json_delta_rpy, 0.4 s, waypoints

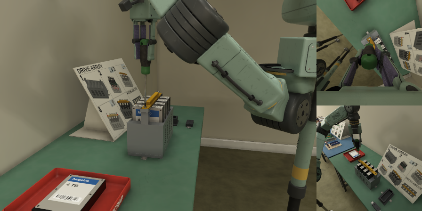R 594 -62 330, 1 -2 -100, 82 -57 2, 31. Base. Camera 406 682 385, 19 -95 -27, -98 -20 1

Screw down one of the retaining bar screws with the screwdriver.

{"arm": {"position": {"x": -0.7, "y": 0.3, "z": -2.3}, "rotation": {"roll": 0.9, "pitch": -1.0, "yaw": -54.1}, "grip": 0.01}}
